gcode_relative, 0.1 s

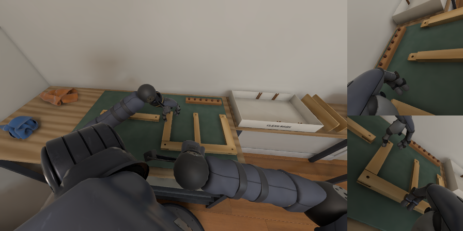R 278 162 100, -1 0 -100, 86 50 -1, 57, tips 15 10 124, 24 82 126, 7 82 125, -10 40 66, -22 39 59. L 417 381 70, 0 -1 -100, -100 9 0, 57, tips 15 -11 124, 24 -83 125, 6 -83 125, -10 -40 66, -21 -39 60. Base. Camera 107 56 560, 49 48 -73, 70 -71 0

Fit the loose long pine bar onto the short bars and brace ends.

T1 G91 G1 X0.0 Y0.0 Z0.0 A0.0 B0.0 C0.0 S56.8
T2 G91 G1 X-12.6 Y19.7 Z-0.3 A0.0 B0.0 C3.5 S57.0
